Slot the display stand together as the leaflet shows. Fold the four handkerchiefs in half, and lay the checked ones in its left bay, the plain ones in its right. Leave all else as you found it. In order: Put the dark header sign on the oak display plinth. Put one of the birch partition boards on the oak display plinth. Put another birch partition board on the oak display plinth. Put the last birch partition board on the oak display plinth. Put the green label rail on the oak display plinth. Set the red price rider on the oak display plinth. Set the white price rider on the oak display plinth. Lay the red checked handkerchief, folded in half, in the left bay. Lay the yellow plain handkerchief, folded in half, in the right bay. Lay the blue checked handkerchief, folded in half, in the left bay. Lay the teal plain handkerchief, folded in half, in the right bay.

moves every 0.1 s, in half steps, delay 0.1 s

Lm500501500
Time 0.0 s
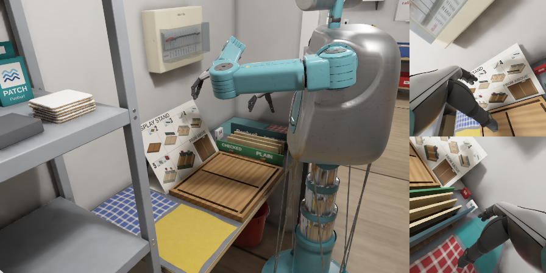C525 R571644632500600500404500527096t515488623i521606624m504606625e666585621 L503598555500600500596500473096t515512623i521394624m504394625e515561476

R499500498 L500502500500502500500t500494501i500506501m500506500
R496498495 L502506499500506500500t500489501i500511501m500512500
R492496490500498500500 L503514501500512500500t500488501i500512501m500512500
R490496485500496500500 L503520503500520500500t500487500i500512500m500512500
R487494481500496500500 L505526502500528500500t500488500i500511500m500512500
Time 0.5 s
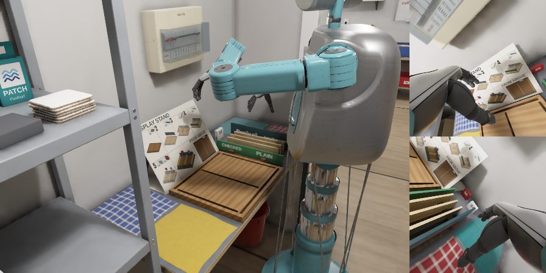C525 R570644630500600500403500526096t515488623i521606624m504606625e665586621 L503600555500600500593500464076t515499624i521408626m504407625e514563474

R483492477500494500500 L508532504500532500500t500488500i500511500m500512500
R482492475500494500500 L508534504500534500500t500487500i500511500m500512500
R484492474500494500500 L508534504500534500500t500489500i500511500m500512500
R482490475500494500500 L508534504500534500500t500490500i500510500m500507500
R482492475500494500500 L506534504502534499500t500498500i500506500m500505500
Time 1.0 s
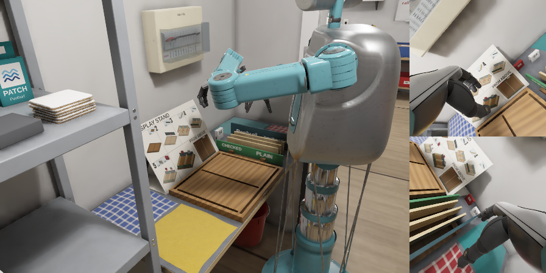C525 R565641623500600500402500521096t515488623i521606624m504606625e661587624 L505609556499600500578500437040t515481624i521426626m504426625e514568468

R482492475500494500500 L508534504502536499500t500498500i500503500m500503500
R482492475500494500500 L507534502500534500500t500499500i500503500m500501500
R482492475500494500500 L508534504500534500500t501489498i500509498m500504499e500508483
R482492475498494501500 L506534504500534500500t500498500i500501500m500501500e500506487
R482492475498494501500 L506532504500534500500i500498500
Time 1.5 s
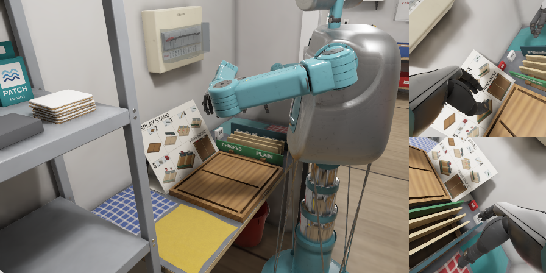C525 R560639617500600500401500515096t515488623i521606624m504606625e656589626 L507619557499600500553500415027t516474624i521434625m504430625e514571463

R481492473500496500500 L508534504500534500500i500495501
R482490475500496500500 L508534504500536500500
R482490475500494500500 L508534504499534498500
R484492474500494500500 L508534504502534499500
R482492475500494500500 L508534504502534499500
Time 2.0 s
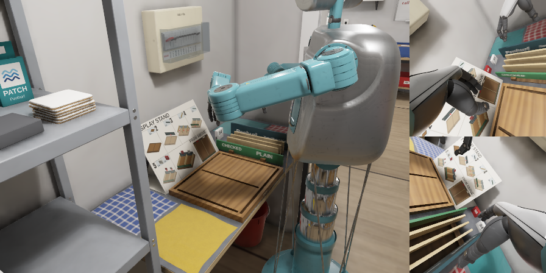C525 R556637610500600500401500511096t515488623i521606624m504606625e649591629 L509628558500600500523500403033t515477625i521429626m504429625e515575462

R482492475500494500500 L507534502500534500500
R482492475500494500500 L508534504500536500500
R482492475498494501500 L506532504500534500500
R485492476498494501500 L506530504500532500500
R487494481 L506526504500526500500
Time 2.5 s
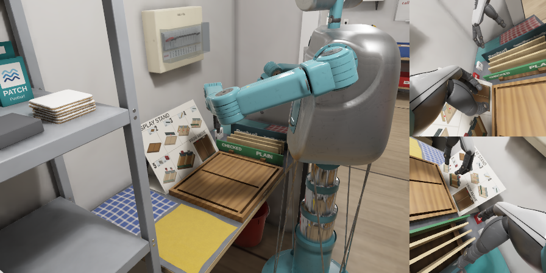C525 R551635603500600500400500505096t515488623i521606624m504606625e642594629 L511637559500600500492500400033t515478625i521429626m504429625e516578465

R490496485500498500500 L505520502500522500500
R491496488500498500500 L503514501500516500500
R495498493 L503510501500510500500
R499500496500498500500 L503506501
hold
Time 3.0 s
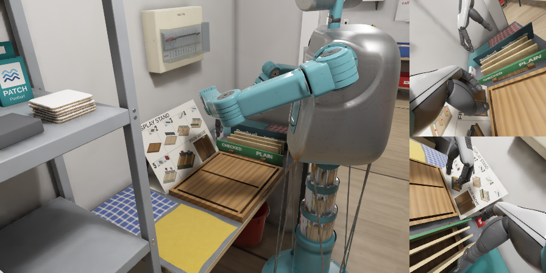C525 R549634600500600500400500503096t515488623i521606624m504606625e639596629 L512640560500600500479500402033t515478625i521429626m504429625e518580467

hold
B500499499
B496494490
L500500500 B491486475
Le498492501 B485477459
B480469446
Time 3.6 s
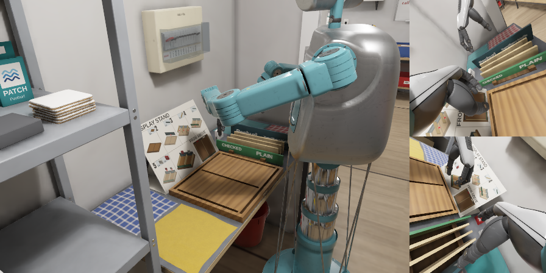C525 R557634606501600500400501508096t515488623i521606624m504606625e653596631 L518640567501600501475501403034t515478625i521429626m504429625e520580479

R503500503 B476465438
B475464435
B476465437
B478468442
B482473452
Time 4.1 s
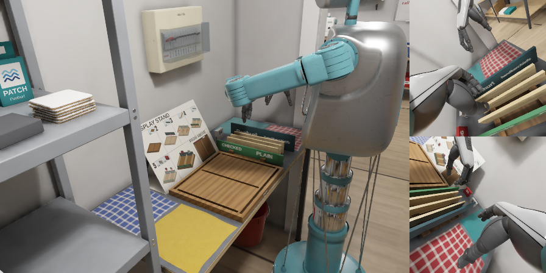C525 R601634631500600500405500532096t515488623i521606624m504606625e700596632 L554640603500600500452500412034t515478625i521429626m504429625e534579516

B488481466
B494490482
hold
hold
hold
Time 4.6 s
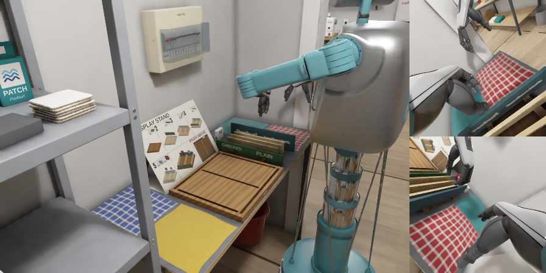C525 R618634637500600500408500540096t515488623i521606624m504606625e713596630 L568640613500600500445500417034t515478625i521429626m504429625e539579525

hold
hold
hold
hold
L500506500t500496500i500504500m500503500
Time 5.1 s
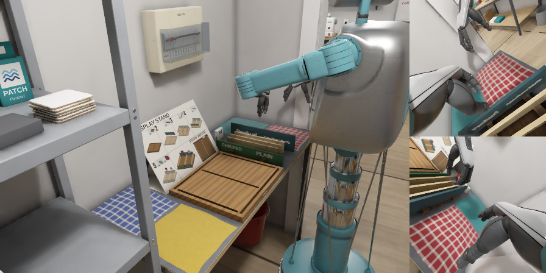C525 R618634637500600500408500540096t515488623i521606624m504606625e712596630 L568640613500600500445500417034t515478625i521429626m504429625e539579525

L500516500t500495499i500503499m500501499
L500532500t501486497i500509498m500504499
L500544500t500498500i500502500m500501500
L501556502t500492498i500506499m500503500
L501564502t499505502i500497501m500500501
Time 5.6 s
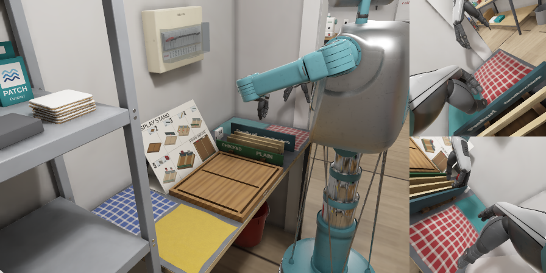C525 R618634637500600500408500540096t515488623i521606624m504606625e712596630 L568648613501600500445500417020t516469623i521435625m504432625e542585526

L503562501501502502500t499504501m500501501
L500556500
L500546500i500499500
L500536500
L500524500
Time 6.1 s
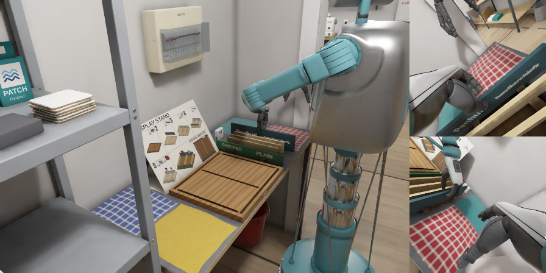C525 R618634637500600500408500540096t515488623i521606624m504606625e712596630 L568663613500600500444500417024t515473624i521433625m504433626e549592528

L501514502
hold
hold
hold
Lt500495500i500504500m500506499
hold
